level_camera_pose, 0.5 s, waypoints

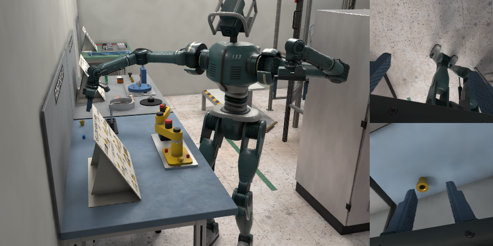R -532 643 1946, -22 97 -2, 9 0 -100, 42. L 445 439 1501, 0 100 0, -98 0 19, 110. Base. Camera 1608, 0 35 94, 100 0 0
R367661737478597498509500400042 L611610625500600500402500519110 B500500500

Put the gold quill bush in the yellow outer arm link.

R356672742472596501499500400041
